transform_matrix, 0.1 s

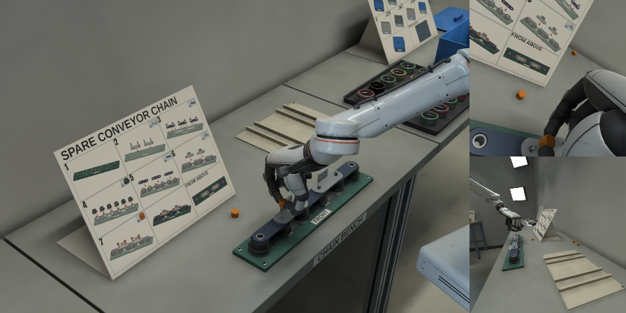R 349 483 91, 1 -4 -100, 100 -6 1, 4, tips 24 48 154, 26 82 157, 9 65 89, -14 61 80, -31 59 72. Base. Camera -556 1233 968, 70 -47 -54, -54 -84 3
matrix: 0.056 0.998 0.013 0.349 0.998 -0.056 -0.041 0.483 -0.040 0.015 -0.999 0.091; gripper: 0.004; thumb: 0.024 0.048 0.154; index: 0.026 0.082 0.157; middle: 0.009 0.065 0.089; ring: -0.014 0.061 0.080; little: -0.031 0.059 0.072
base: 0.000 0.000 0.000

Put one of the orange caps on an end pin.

matrix: 0.002 1.000 0.009 0.348 1.000 -0.002 -0.027 0.486 -0.027 0.010 -1.000 0.077; gripper: 0.000; thumb: 0.025 0.056 0.151; index: 0.028 0.073 0.152; ring: -0.015 0.061 0.080; little: -0.030 0.059 0.073
